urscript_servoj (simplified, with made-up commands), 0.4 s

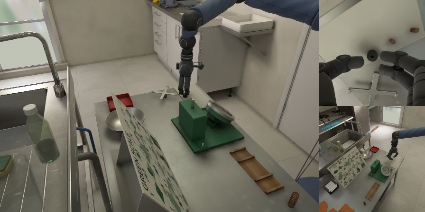R joints 116 65 -122 102 -79 8 67, 704 -544 43, 1 0 -100, 52 85 0, 28, tips 0 -26 158, 15 24 160, -15 24 160. Torso joints 569. Base. Camera 1150 414 650, -25 -79 -55, -95 32 -3
servoj([2.0292, 1.1271, -2.1353, 1.7834, -1.3840, 0.1460, 1.1688])
rq_move(208)
set_thumb([0.000, -0.026, 0.158])
set_index([0.015, 0.024, 0.160])
set_middle([-0.015, 0.024, 0.160])
set_torso([0.569])
set_base([0.000, 0.000, 0.0000])

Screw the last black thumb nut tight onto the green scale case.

servoj([2.0199, 1.1311, -2.1344, 1.7823, -1.3782, 0.1406, 1.1907])
set_middle([-0.015, 0.025, 0.160])
set_base([0.000, 0.000, -0.0001])
